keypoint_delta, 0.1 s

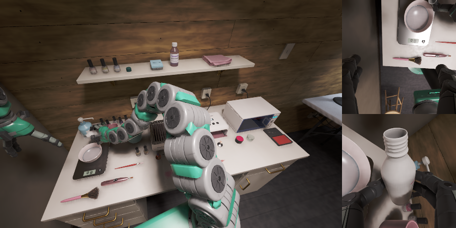R -470 620 503, -86 39 34, -11 -78 62, 38, tips 0 -27 145, 12 26 146, -12 29 146. L -523 436 285, 0 100 0, 97 0 23, 126, tips 0 75 145, 12 -74 147, -12 -74 147. Camera 1498, 0 67 74, 100 0 0

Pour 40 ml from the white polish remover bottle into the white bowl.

R501500501498489509502511491t500513496i500492498m500490497
